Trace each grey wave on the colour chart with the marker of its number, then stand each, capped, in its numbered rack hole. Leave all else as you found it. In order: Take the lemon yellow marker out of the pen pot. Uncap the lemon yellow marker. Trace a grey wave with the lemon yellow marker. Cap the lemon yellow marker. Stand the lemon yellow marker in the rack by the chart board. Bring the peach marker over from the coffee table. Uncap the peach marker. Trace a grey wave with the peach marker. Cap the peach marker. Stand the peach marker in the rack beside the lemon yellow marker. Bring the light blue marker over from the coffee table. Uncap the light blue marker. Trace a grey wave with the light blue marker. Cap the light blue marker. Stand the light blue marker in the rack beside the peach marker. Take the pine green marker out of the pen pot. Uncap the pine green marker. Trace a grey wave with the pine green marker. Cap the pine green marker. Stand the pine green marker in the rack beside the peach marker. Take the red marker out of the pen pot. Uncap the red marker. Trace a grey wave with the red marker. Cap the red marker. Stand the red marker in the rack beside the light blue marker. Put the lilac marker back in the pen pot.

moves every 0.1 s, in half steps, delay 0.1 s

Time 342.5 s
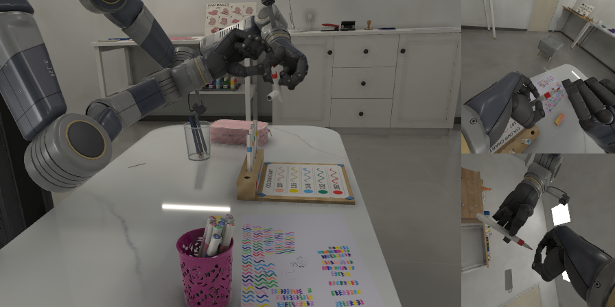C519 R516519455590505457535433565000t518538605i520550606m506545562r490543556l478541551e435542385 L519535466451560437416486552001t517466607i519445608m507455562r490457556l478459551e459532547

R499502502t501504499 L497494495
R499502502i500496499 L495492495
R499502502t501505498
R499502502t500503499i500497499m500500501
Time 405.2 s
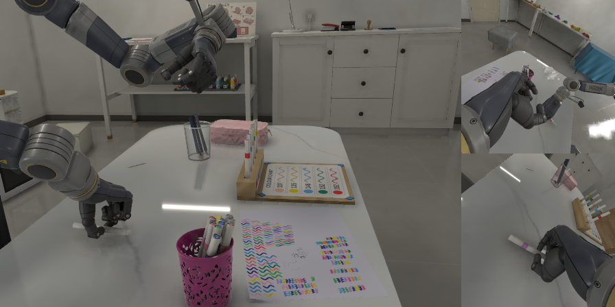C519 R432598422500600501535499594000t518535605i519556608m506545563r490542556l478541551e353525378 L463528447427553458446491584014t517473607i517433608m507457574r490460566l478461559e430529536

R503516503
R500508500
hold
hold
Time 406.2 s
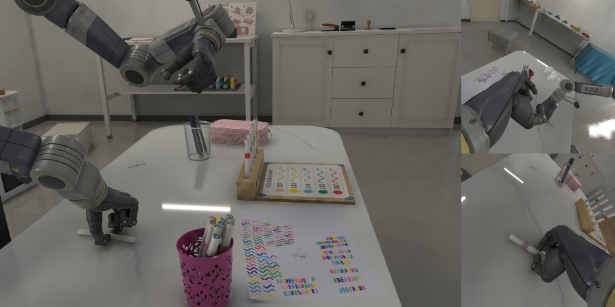C519 R433601423500600500532499595001t518535606i519556608m506545563r490543556l478541551e356526382 L463528447427553458446491584014t517473607i517433608m507457574r490460566l478461559e430529536

Rt500496500i499503500
Rt500495500i499504500
Rt500495501i499508500m500499505r500499502l500500503
Rt500498501i499508500m500500506r500499506l500499503
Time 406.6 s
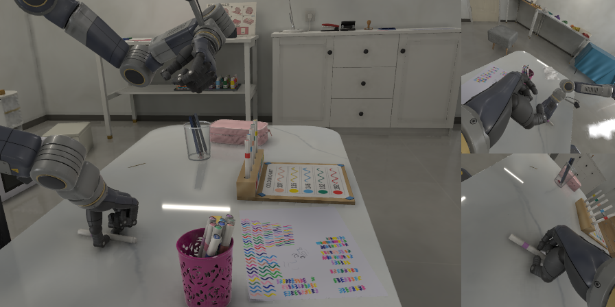C519 R433601423501600500532499595008t518530606i518560608m506545563r490541556l478541551e356526382 L463528447427553458446491584014t517473607i517433608m507457574r490460566l478461559e430529536

Ri499507500m500500506r500499505l501498506
Rm500500506l500499503
R498498501t500499500i500503500m500499505r500501504l500500503 Li500501499
R498494501l500500502 Lt500497499i500504498m500500499r500500499l501500499
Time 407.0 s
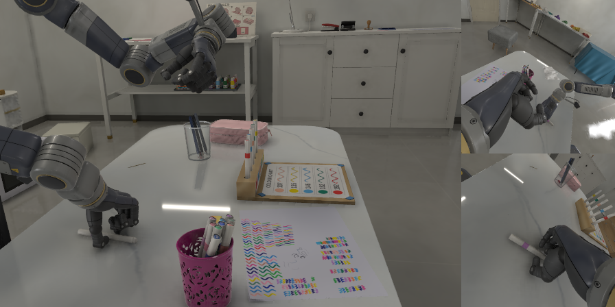C519 R433601423501600500532499595013t518529607i517568607m506544571r490540562l478540556e356526382 L463528447427553458446491584014t517473607i517433608m507457574r490460566l478461559e430529536

R498488501i500499500 Lt500499500i500501500m500500501r499500500l501500500
R498474501i500497500m500500501r500500502l500500502 Lt500497499i500502499m499500500r500500499
R498460501 Lt500500501i500499500m499500501r500500501l500500501
R498442499500502500500r500499501l501500501 L493506498501504496500
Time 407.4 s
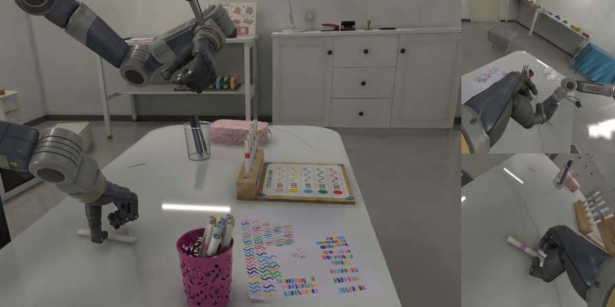C519 R433597423501600500532499595013t518528607i517567608m506544574r490541565l478540559e356525381 L463528447427553458446491584010t517471606i518435607m506457574r490460566l479461559e430529536

R497426497501506502500e494470470 L487516491499508490500t500501500i500499501
R498416494503516503500e487466466 L475532482501516481500
R498414492507528502500e476470465 L465546476501522471500
R497416488509540504500 L457556470501528465500
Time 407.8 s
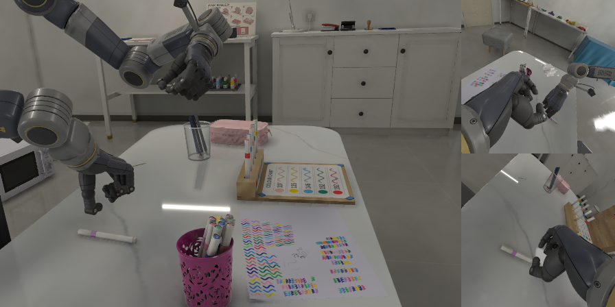C519 R433581422499600502541499591013t518528607i517567608m506544574r490540566l479540559e354520374 L460534445429562465453496588011t517472606i518434608m506457574r490460567l479461560e430530534

R494418485511548503500 L455562468503532462500
R494420485513550503500 L454566466503532462500
R494422485515548502500e460478473 L452566467501530463500
R496422485516548500500 L452566467500530461500
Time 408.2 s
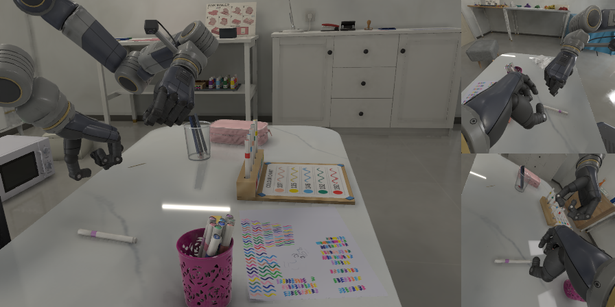C519 R432563419500599511570492571013t518528607i517567608m506544574r490540566l479540559e345515367 L451549438443580481476505597011t517472606i518434608m506457574r490460567l479461560e428533530

R494424485518548497500 L454566466502532460500
R494426485521546494500 L452566467503532462500e496508485
R494426485523546494500 L453566469501530463500e495508487
R492426486523546492500 L453566469501530463500
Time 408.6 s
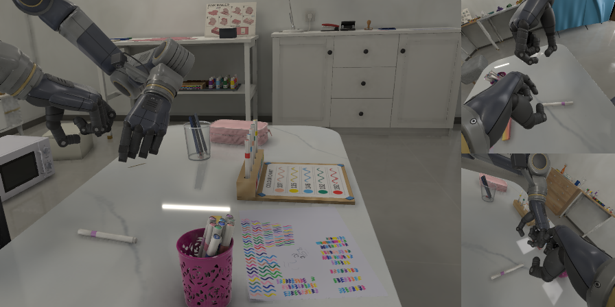C519 R432546416509597524590482540013t518528607i517567608m506544574r490540566l479540559e335512362 L441565431466594494502507600011t517472606i518434608m506457574r490460567l479461560e426535527

R492426486524544490500e457502495 L453566469501530463500
R492428486528540487500e457512501 L456566472501530465500
R493430487529538486500e458522507 L460566475500526469500
R493432487531536484500 L473564484501516479500
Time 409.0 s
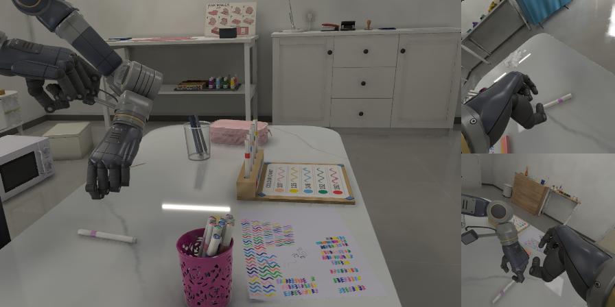C519 R431529413527589537595469504013t518528607i517567608m506544574r490540566l479540559e325513361 L432580425492600500526502596011t517472606i518434608m506457574r490460567l479461560e424538523

R493436489527534485500 L485556491501508487500
R494450493522526488500 L495540497498504494500
R497468497514518492500 L498526501
R498486499 L499512502
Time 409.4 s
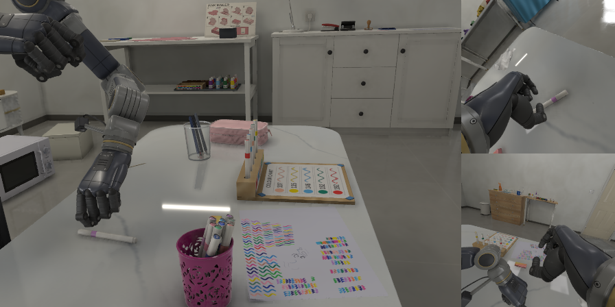C519 R430517411545578544589462477013t518528607i517567608m506544574r490540566l479540559e319520365 L430591423500600500533500594011t517472606i518434608m506457574r490460567l479461560e421540520

R498496501502502499500
L501500502
hold
hold
hold
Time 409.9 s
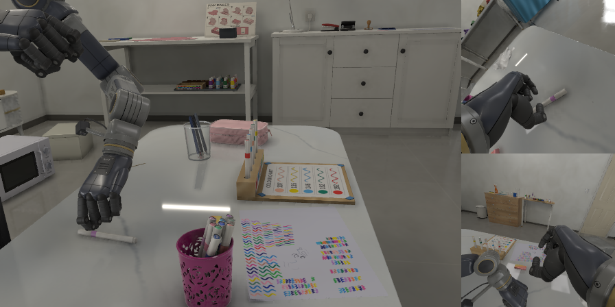C519 R430516410546576545589462474013t518528607i517567608m506544574r490540566l479540559e318521366 L430592423500600500532500595011t517472606i518434608m506457574r490460567l479461560e420541521

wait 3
R501498504 L501498502
hold
R499500502
hold
hold
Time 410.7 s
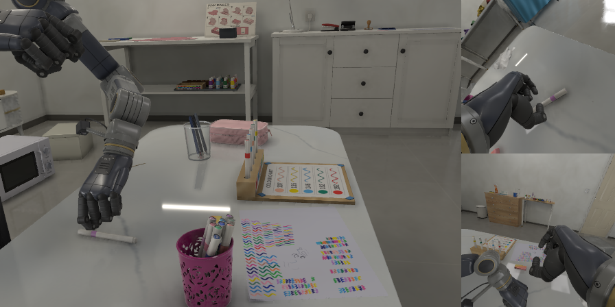C519 R431516411546577545589462474013t518528607i517567608m506544574r490540566l479540559e319521366 L430592423500600500532500595011t517472606i518434608m506457574r490460567l479461560e420541521

L501506502
L501516502500498500500
L501524502
L501526502
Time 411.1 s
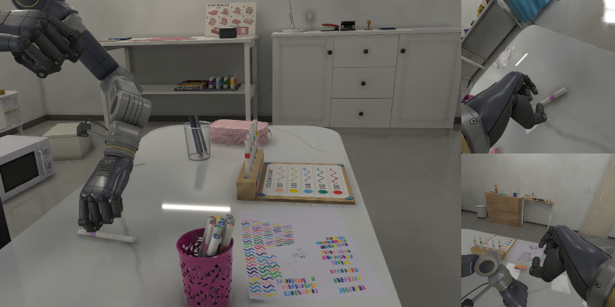C519 R430516411546577545589462474013t518528607i517567608m506544574r490540566l479540559e318522366 L430594423500600500532500595011t517472606i518434608m506457574r490460567l479461560e420541521

L501524502500498500500
L501520502
L498514501500500500500
L498510501
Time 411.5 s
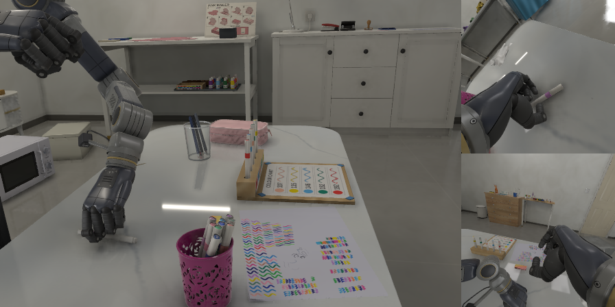C519 R430516411546576545589462474013t518528607i517567608m506544574r490540566l479540559e318522366 L431599423500600500531500595011t517472606i518434608m506457574r490460567l479461560e418542520

hold
hold
Lt500496500i500504500
Lt500495500i500505500
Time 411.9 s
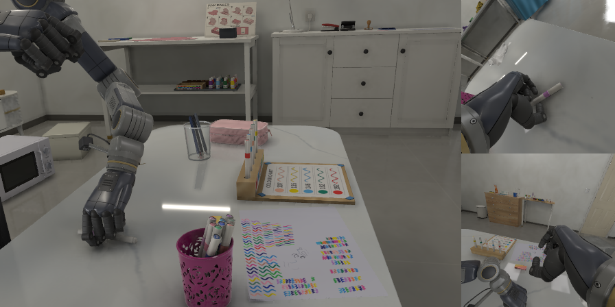C519 R430516411546576545589462474013t518528607i517567608m506544574r490540566l479540559e318522366 L431601423500600500531500595011t517472606i518434608m506457574r490460567l479461560e418542520

Li500505500
Li500505500
L500500500i500505500
Lt500499500i500505500
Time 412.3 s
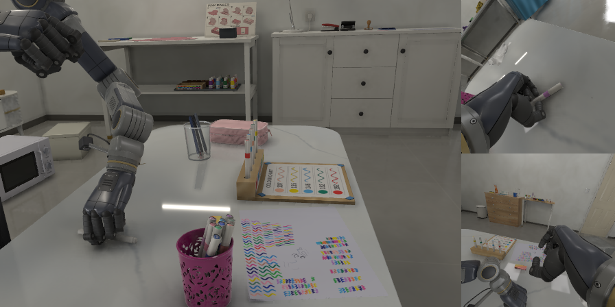C519 R430516411546576545589462474013t518528607i517567608m506544574r490540566l479540559e318522366 L431601423500600500531500595003t517467606i518440608m506457574r490460567l479461560e418542520

Lt501498500i501505500
Lt501497500i501505500
Lt500500499i500502498r500500499
Lt500497498i500504497m500500498r500500497l500500498
Lt500494496i501506495m501500497
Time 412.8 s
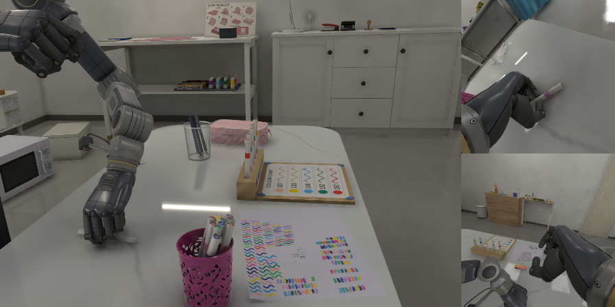C519 R430516411546576545589462474013t518528607i517567608m506544574r490540566l479540559e318522366 L431601423500600500531500595001t518466606i519444608m506457574r490460566l479461560e418542519

L499500502t501493497r500500497l501500497
Lt501493497i502507497m500500497r500500497
Lm500500497r500500497l501499497
Lm500500497r500500497
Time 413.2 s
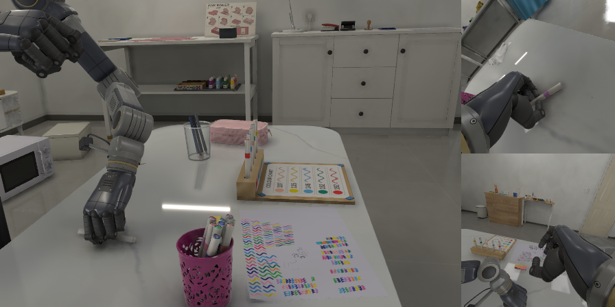C519 R430516411546576545589462474013t518528607i517567608m506544574r490540566l479540559e318522366 L431601423500600500531500595000t518465605i519444608m506457570r490460562l479461556e418542520

Lt500493497i500507496m500500497r500500497l500500498
Lm500500497l500500498
Lm500500497r500499497l500500498
Rt500498504i500503506m500500504
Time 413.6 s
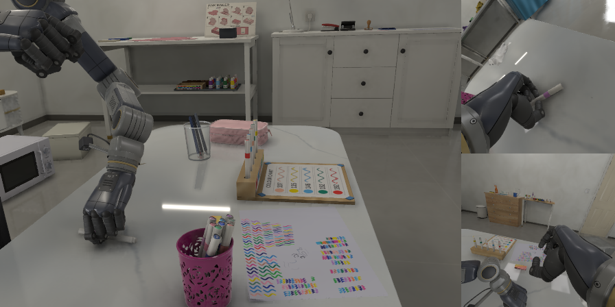C519 R430516411546576545589462474013t518528607i517567608m506544574r490540566l479540559e318522366 L430601423500600500531500595000t517465606i519444608m506457566r490460559l479460553e418542520

Rt500487513i498515515m499502520 Lt501493497m500499498l500499498
Rt499473518i502529517m498523542
Rt498465512i505532510m500555545 Lm500499498r499499499
Rt498473503i507522501m499554529
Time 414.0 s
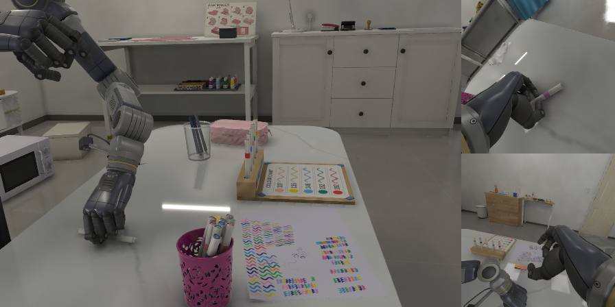C519 R430516411546576545589462474049t517509623i517590625m505554608r490540566l479540559e318522366 L430601423500600500531500595000t517465606i519444608m507456564r490459557l478459551e418542520

Rm502540508
Rt499495499m501517500 Lr500499499l500499500
Ri501501500
Ri501501500
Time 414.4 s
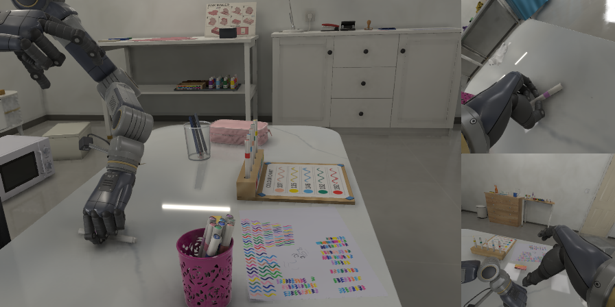C519 R430516411546576545589462474096t515488623i523605624m506605626r490540566l479540559e318522366 L431601423500600500531500595000t517465606i519444608m507456563r490458556l478459551e418542520

Rt500511501i501489501m500493499 L500498500t501494498i501506497m500499500
Rm500489499 L500494500t501495498
Rt500514501i500487500m500488500 L498482501i501505497
Rt500512500i500489500m501487500 L499464502t501496498e514490505
Rt500513500i500488500m501487500 L501442502500498500500i501505498
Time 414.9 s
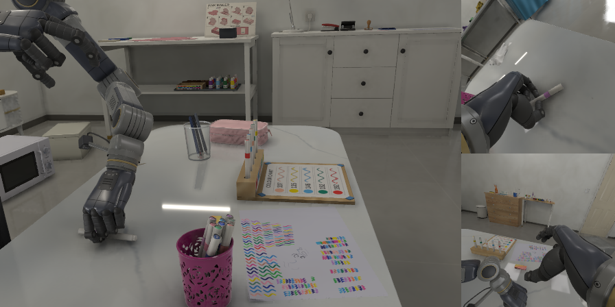C519 R430516411546576545589462474080t515500624i524593625m506595625r490540566l479540559e318522366 L431600423500600500531500595001t518465606i519444608m507455563r490457556l478458551e418542520

Rt500513500i500488500m500488500 L503420503501496504500i501504498
Rt500512500i500488500m500488500 L508404506501488510500
Rt500510500i500488500m500488500 L515398511499478519500t500497499
Rt500509500i500489500m500488500 L522398515499470527500e524480512
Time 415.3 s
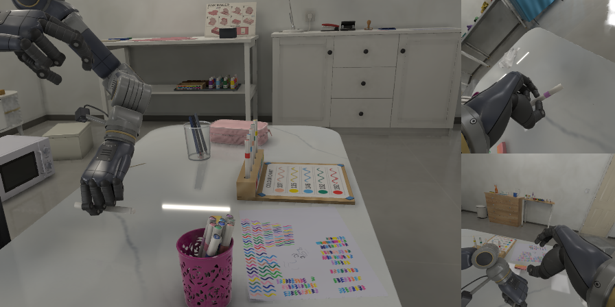C519 R430516411546576545589462474049t515515625i524578625m506580625r490540566l479540559e318521366 L431583424497600500526501596001t518465606i519444608m507455563r490457556l478458551e422539522

Rt500508500i500495500m500495500 L529400517500464531500m500501501r500500501e526478512
Rt500503500i500496500m500495500 L530406519500462533500e519480510
Rt500503500 L530412521501462535500e515484511
Rt500503499i500497499r500500499 L530420521499460537500e511488512
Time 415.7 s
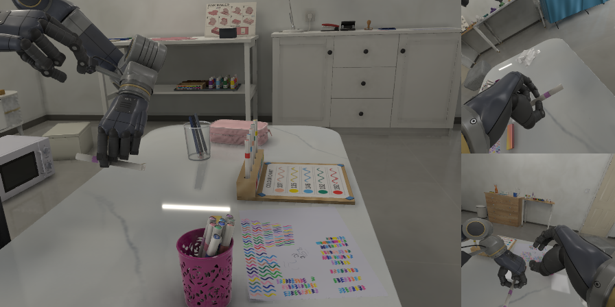C519 R431516411546576545589462474030t515525625i524569625m506570625r490540566l479540559e318521366 L437561427475597496500504600001t518465606i519444608m507455564r490458557l478458551e427535525

R501498502t500501500i500499500r499500500 L530428521498460540500
R504498507t500501500i500501500r500500501 L533436523498462540500
R509498520r500500501 L533446524498464540500
R517498533e535500501 L533458524498466540500
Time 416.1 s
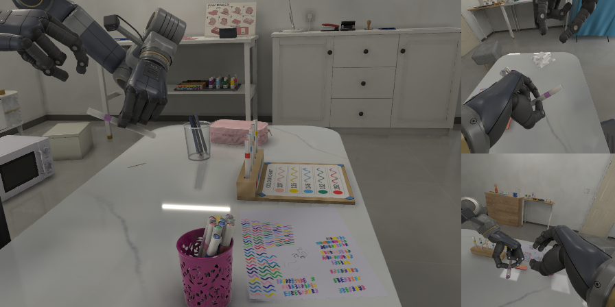C519 R431516411546577545589462474026t515526624i524567625m506567625r490540566l479539559e319522366 L443544431451585483469501595001t518465606i519444608m507456564r490458557l478458551e428533527

R524500545e546500503 L531468525497466538500
R530500550 L526476522496470534500
R530498550 L519482516496478526500
R524498545 L511490510498488515500
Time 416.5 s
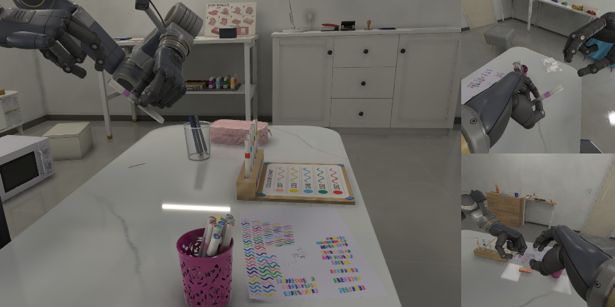C519 R436516420546577545589462474026t515527624i524568625m506567625r490540566l479539559e329522367 L449536436435568467447491584001t518465606i519444608m507456564r490458557l478458551e426534530

R517498533 L503496505500494506500
R509498520
L498498499
hold
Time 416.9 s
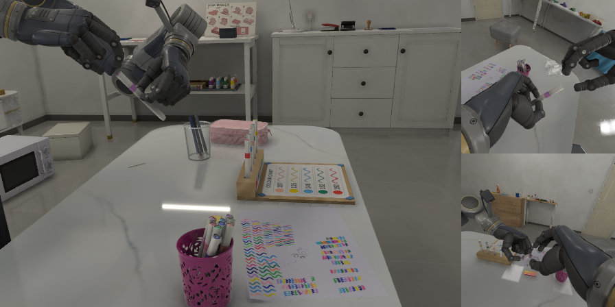C519 R441516428546577545589462474026t515527624i524568625m506567625r490540566l479539559e337523369 L451535437432563462443487581001t518465606i519444608m507456564r490458557l478458551e425535531

hold
hold
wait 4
R498498501498502501500
hold
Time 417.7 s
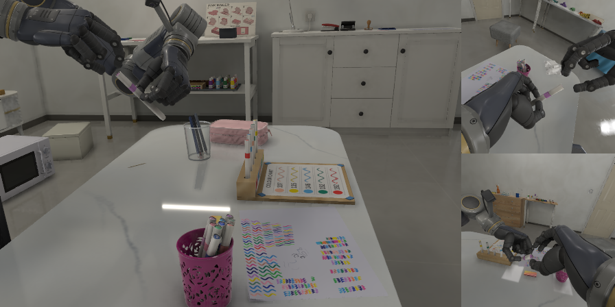C519 R441516428546577545589462474026t515527624i524568625m506567625r490540566l479539559e337523370 L451535437432563462443487581001t518465606i519444608m507456564r490458557l478458551e426535531

R500498500
hold
R498500501
hold
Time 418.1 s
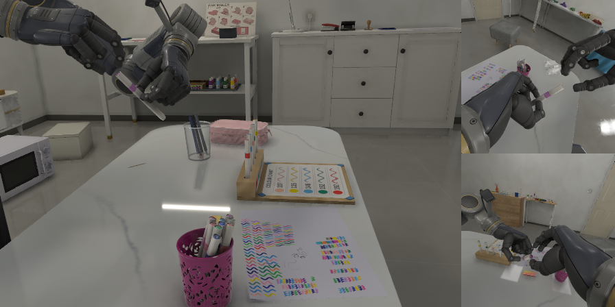C519 R441516428546577544588462473026t515527624i524568625m506567625r490540566l479539559e338523370 L451535437432563462443487581001t518465606i519444608m507456564r490458557l478458551e426535531

hold
R499502502501500498500
R500510506501502496500
R501516510500502494500
R504520514500502494500e494524518
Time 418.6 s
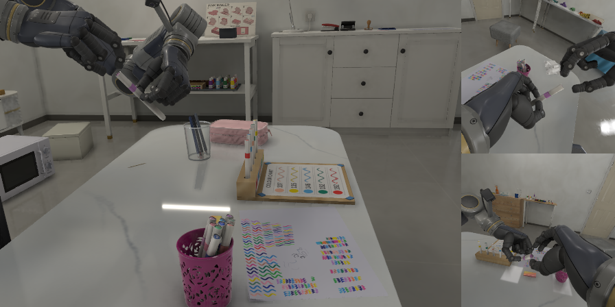C519 R441517428548576544588460473026t515527624i524568625m506567625r490540566l479539559e337525371 L451535437432563462443487581001t518465606i519444608m507456564r490458557l478458551e426535531

R507520513501502496500e498518515
R507520513e504514514
R507514511e504510509
R506510507e506506507
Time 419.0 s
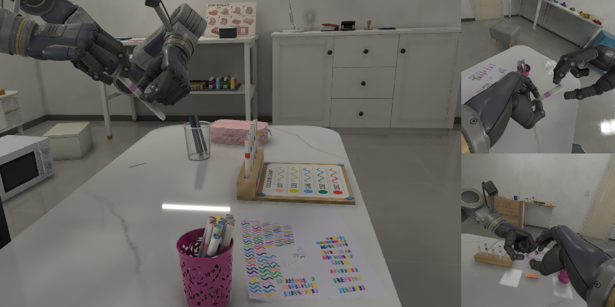C519 R443521431551574544586458472026t515527624i524568625m506567625r490540566l479539559e336529374 L451535437432563462443487581001t518465606i519444608m507456564r490458557l478458551e426535531

R503504503e503502503
Re502500501
hold
R498500501t500505500i500495500m500495500 L498500501
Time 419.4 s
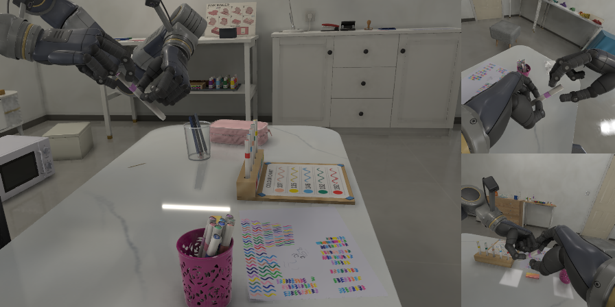C519 R444523432551574544586458471026t515527624i524568625m506567625r490540566l479539559e337530375 L451535437432563462443487581001t518465606i519444608m507456564r490458557l478458551e426535531

hold
Rt500505500i500495500m500495500
Rt500505500i500495500m500495500
Rt500504500i500495500m500495500
